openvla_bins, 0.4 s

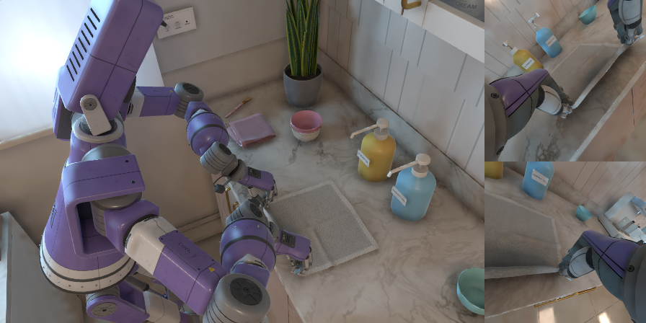R 146 264 1054, 18 71 68, 97 0 -25, 0, tips 14 38 126, 20 50 126, 3 50 125, -13 47 121. L 68 124 1203, 18 70 69, -98 13 12, 0, tips 15 -38 126, 22 -52 126, 4 -52 126, -12 -47 122. Camera 983, -9 -71 -70

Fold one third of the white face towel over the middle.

159 102 120 127 130 127 0 128 128 128 128 128 128 128 128 128 128 128 128 161 102 119 127 129 127 0 128 128 128 128 128 128 128 128 128 128 128 128
